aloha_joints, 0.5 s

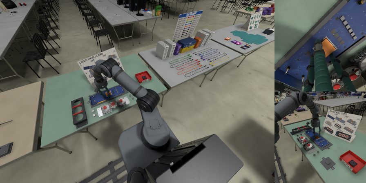R joints 16 -42 63 68 -15 57 11, 632 165 28, 0 0 -100, 0 -100 0, 58. Torso joints 774. Base. Camera 5 135 799, 53 -28 -80, -46 -89 0
[0.274, -0.731, 1.100, 1.189, -0.264, 1.000, 0.189, 0.46, 0.774, 0.000, 0.000, 0.000]

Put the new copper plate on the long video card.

[0.279, -0.736, 1.097, 1.195, -0.263, 0.995, 0.192, 0.83, 0.774, 0.000, 0.000, 0.000]
